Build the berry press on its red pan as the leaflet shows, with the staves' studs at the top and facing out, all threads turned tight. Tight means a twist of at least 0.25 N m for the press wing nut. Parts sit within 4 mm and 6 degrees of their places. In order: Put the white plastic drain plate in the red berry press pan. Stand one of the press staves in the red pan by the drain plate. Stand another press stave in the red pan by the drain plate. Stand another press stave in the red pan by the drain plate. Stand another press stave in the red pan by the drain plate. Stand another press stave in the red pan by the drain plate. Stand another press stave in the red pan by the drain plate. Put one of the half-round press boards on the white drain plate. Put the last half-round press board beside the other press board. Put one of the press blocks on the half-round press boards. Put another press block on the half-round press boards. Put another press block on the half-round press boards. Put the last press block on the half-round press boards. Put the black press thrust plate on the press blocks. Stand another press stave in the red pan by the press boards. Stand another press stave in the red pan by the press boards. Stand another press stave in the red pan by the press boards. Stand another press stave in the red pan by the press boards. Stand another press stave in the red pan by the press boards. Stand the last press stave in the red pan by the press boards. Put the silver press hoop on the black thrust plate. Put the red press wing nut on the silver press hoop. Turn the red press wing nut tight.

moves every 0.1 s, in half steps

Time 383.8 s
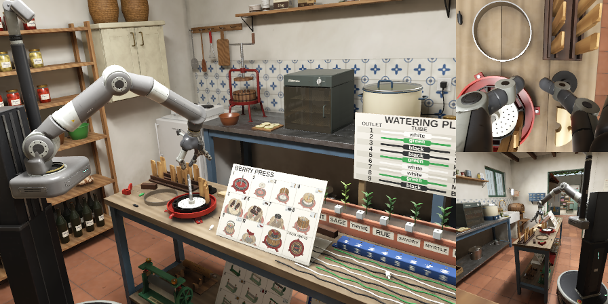C517 R439652704473593525567500574021t500476675i530622659m500521678r470625657e387537639

R427504595
R426504594
R425504595
R426504596
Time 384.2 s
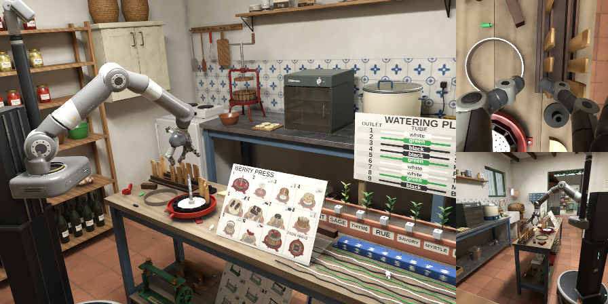C517 R422653725473593525567500574021t500476675i530622659m500521678r470625657e382535650

R426504596500498500500
R427504595
R427504595
R431504592503500499500
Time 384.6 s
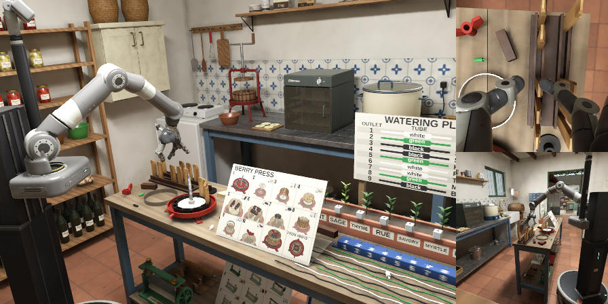C517 R406654747472593524567501574021t500476675i530622659m500521678r470625657e377537662

R434504587
R449502568
R464502544
R485500519
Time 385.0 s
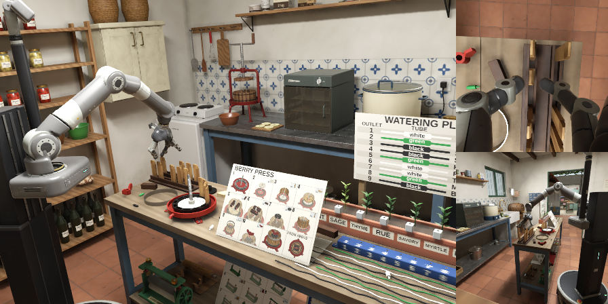C517 R394655763472593524567500575021t500476675i530622659m500521678r470625657e372540671

hold
R501498498
hold
R500504500
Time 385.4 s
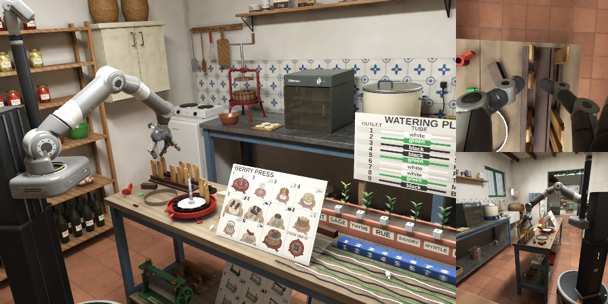C517 R394655763473593525567500574021t500476675i530622659m500521678r470625657e372540672

R500524500
R500544500502498501500
R500552500
R501550498
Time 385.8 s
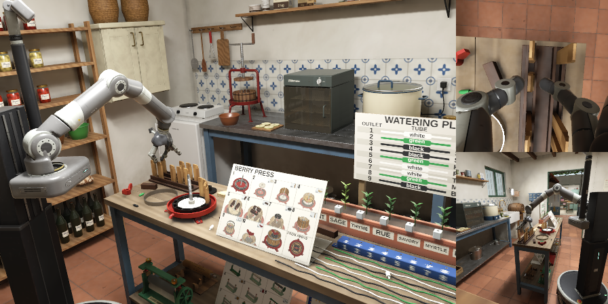C517 R394663763472593525566500575021t500476675i530622659m500521678r470625657e374545673

R499544497
R500536500
R500522500
hold
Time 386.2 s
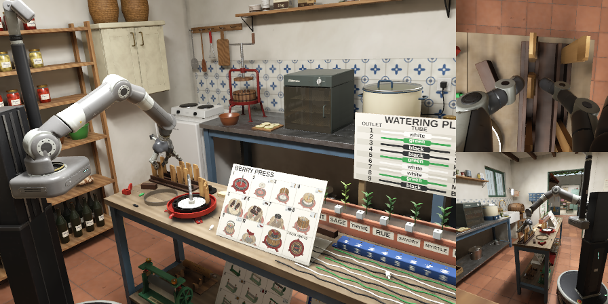C517 R394671763472593525566500575021t500476675i530622659m500521678r470625657e376549675

hold
hold
Rt500503500i500502498m500496500
Rm500495500
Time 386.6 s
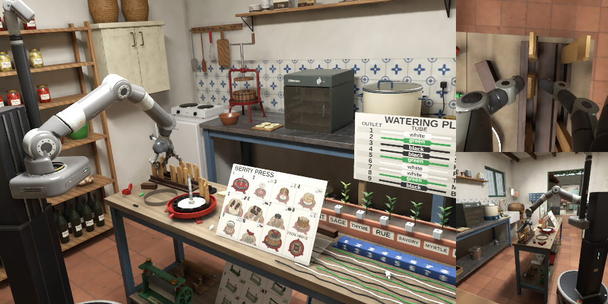C517 R394671763472593525566499575019t500478675i530622659m500520678r470625657e376549675

Rt500504500
Rt500504501m500495500
Rm500495500
Rt500504500m500495500
